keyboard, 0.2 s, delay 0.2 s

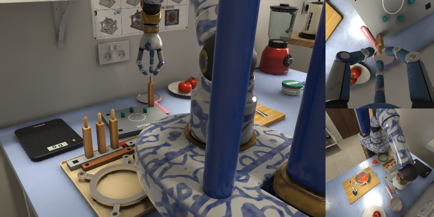R -42 352 1123, 0 100 -1, -83 0 56, 26, tips 0 -21 146, 18 10 146, -18 10 146. Base. Camera 526, 1 42 91, 100 -1 0

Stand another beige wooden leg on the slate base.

> a4 f1 s50 e5
